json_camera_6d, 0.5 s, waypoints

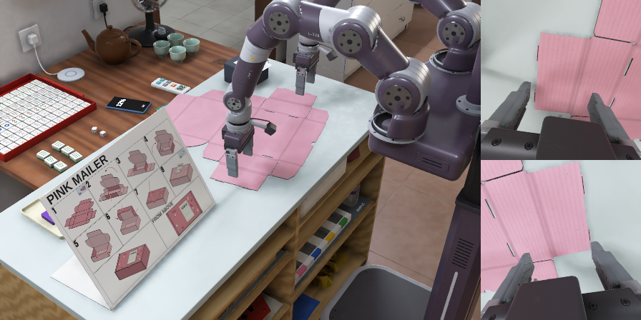R 217 -250 1990, -2 83 56, 43 -50 75, 88. L 0 5 1673, 3 76 65, 42 -61 68, 88. Base. Camera 1074, -1 -79 -61
{"right": {"position": [0.217, -0.250, 1.990], "rotation": [-0.901, -0.259, 0.349, 0.434, -0.500, 0.749], "gripper": 0.088}, "left": {"position": [0.000, 0.005, 1.673], "rotation": [-0.909, -0.250, 0.335, 0.416, -0.606, 0.678], "gripper": 0.088}, "base": [0.000, 0.000, 0.000]}

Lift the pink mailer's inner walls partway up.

{"right": {"position": [0.189, -0.229, 2.047], "rotation": [-0.915, -0.244, 0.320, 0.402, -0.506, 0.763], "gripper": 0.088}, "left": {"position": [-0.007, 0.043, 1.695], "rotation": [-0.911, -0.251, 0.328, 0.412, -0.605, 0.682], "gripper": 0.088}, "base": [0.000, 0.000, 0.000]}
